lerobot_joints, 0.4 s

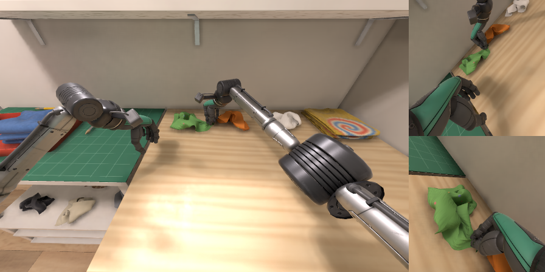R joints 94 0 -46 35 45 -63 0, 783 -24 20, 1 0 -100, 91 42 1, 0, tips 15 39 125, 21 51 126, 2 49 126, -13 47 122, -28 49 109. L joints 62 47 -29 116 54 -88 22, 571 186 64, 0 -1 -100, -94 35 0, 42, tips 15 -18 124, 21 -75 125, 4 -75 125, -12 -76 121, -28 -78 110. Torso joints 111. Base. Head 0 20. Camera 234 0 369, 78 0 -62, 0 -100 0
{"right_j1.pos": 93.9, "right_j2.pos": -0.1, "right_j3.pos": -46.3, "right_j4.pos": 34.8, "right_j5.pos": 45.1, "right_j6.pos": -62.6, "right_j7.pos": -0.2, "right_grip.pos": 0, "right_thumb_x.pos": 14.6, "right_thumb_y.pos": 38.9, "right_thumb_z.pos": 124.9, "right_index_x.pos": 21.4, "right_index_y.pos": 50.6, "right_index_z.pos": 125.8, "right_middle_x.pos": 1.6, "right_middle_y.pos": 49.3, "right_middle_z.pos": 126.4, "right_ring_x.pos": -12.6, "right_ring_y.pos": 46.7, "right_ring_z.pos": 122.0, "right_little_x.pos": -28.0, "right_little_y.pos": 48.7, "right_little_z.pos": 108.7, "left_j1.pos": 61.8, "left_j2.pos": 47.0, "left_j3.pos": -29.0, "left_j4.pos": 116.0, "left_j5.pos": 54.5, "left_j6.pos": -87.6, "left_j7.pos": 22.5, "left_grip.pos": 44, "left_thumb_x.pos": 15.0, "left_thumb_y.pos": -18.2, "left_thumb_z.pos": 124.0, "left_index_x.pos": 20.9, "left_index_y.pos": -75.3, "left_index_z.pos": 125.3, "left_middle_x.pos": 4.0, "left_middle_y.pos": -75.0, "left_middle_z.pos": 125.4, "left_ring_x.pos": -12.3, "left_ring_y.pos": -76.0, "left_ring_z.pos": 121.5, "left_little_x.pos": -27.7, "left_little_y.pos": -77.9, "left_little_z.pos": 109.6, "t1.pos": 111.3, "forward.pos": 0.0, "left.pos": 0.0, "turn_left.pos": 0.0, "pan.pos": 0.0, "tilt.pos": 20.0}

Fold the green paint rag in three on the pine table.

{"right_j1.pos": 93.7, "right_j2.pos": 2.3, "right_j3.pos": -46.0, "right_j4.pos": 41.6, "right_j5.pos": 44.7, "right_j6.pos": -67.2, "right_j7.pos": 2.7, "right_grip.pos": 0, "right_thumb_x.pos": 18.9, "right_thumb_y.pos": 72.2, "right_thumb_z.pos": 108.4, "right_index_x.pos": 18.5, "right_index_y.pos": 31.3, "right_index_z.pos": 117.3, "right_middle_x.pos": 4.7, "right_middle_y.pos": 38.0, "right_middle_z.pos": 120.3, "right_ring_x.pos": -12.6, "right_ring_y.pos": 46.7, "right_ring_z.pos": 122.0, "right_little_x.pos": -27.7, "right_little_y.pos": 49.6, "right_little_z.pos": 108.7, "left_j1.pos": 61.8, "left_j2.pos": 47.0, "left_j3.pos": -29.0, "left_j4.pos": 116.0, "left_j5.pos": 54.5, "left_j6.pos": -87.6, "left_j7.pos": 22.4, "left_grip.pos": 43, "left_thumb_x.pos": 15.1, "left_thumb_y.pos": -18.1, "left_thumb_z.pos": 124.0, "left_index_x.pos": 20.9, "left_index_y.pos": -75.4, "left_index_z.pos": 125.3, "left_middle_x.pos": 3.9, "left_middle_y.pos": -74.4, "left_middle_z.pos": 125.5, "left_ring_x.pos": -12.3, "left_ring_y.pos": -75.9, "left_ring_z.pos": 121.5, "left_little_x.pos": -27.7, "left_little_y.pos": -77.8, "left_little_z.pos": 109.6, "t1.pos": 111.5, "forward.pos": 0.0, "left.pos": 0.1, "turn_left.pos": 0.0, "pan.pos": 0.1, "tilt.pos": 20.2}
